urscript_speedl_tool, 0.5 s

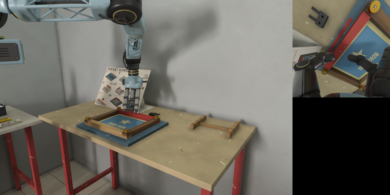R -74 344 1176, 1 100 0, -13 0 -99, 34, tips 0 -30 158, 30 125 157, 0 28 160, -30 125 157. Camera 433, -1 25 97, 100 2 0

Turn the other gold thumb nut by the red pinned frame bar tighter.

speedl(in_tool([0.051, 0.037, 0.000, 0.00, 0.00, -1.29]), a=5)
rq_move(198)
set_thumb([0.000, 0.000, 0.000])
set_index([0.000, 0.000, 0.000])
set_middle([0.000, 0.000, 0.000])
set_ring([0.000, 0.000, 0.000])
